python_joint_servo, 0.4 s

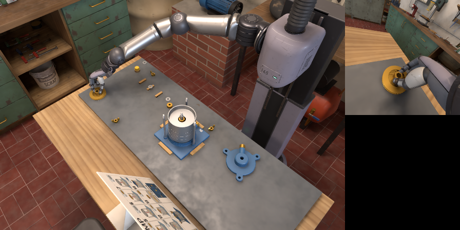R joints 89 65 66 49 -92 -29 58, 588 -559 896, 33 18 -93, 55 -84 3, 7, tips 14 26 104, 13 53 105, 6 37 57, -9 34 51. Torso joints 784. Base. Camera 883 305 1755, -41 -47 -78, -73 68 -3
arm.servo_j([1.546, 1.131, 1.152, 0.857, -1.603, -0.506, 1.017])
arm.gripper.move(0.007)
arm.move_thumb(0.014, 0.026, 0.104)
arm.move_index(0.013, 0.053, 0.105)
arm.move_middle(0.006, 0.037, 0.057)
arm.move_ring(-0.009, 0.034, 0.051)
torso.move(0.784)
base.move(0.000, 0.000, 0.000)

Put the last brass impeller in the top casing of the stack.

arm.servo_j([1.566, 1.147, 1.152, 0.882, -1.613, -0.509, 1.006])
arm.gripper.move(0.000)
arm.move_thumb(0.013, 0.031, 0.103)
arm.move_index(0.013, 0.048, 0.104)
arm.move_middle(0.005, 0.037, 0.055)
arm.move_ring(-0.009, 0.035, 0.049)
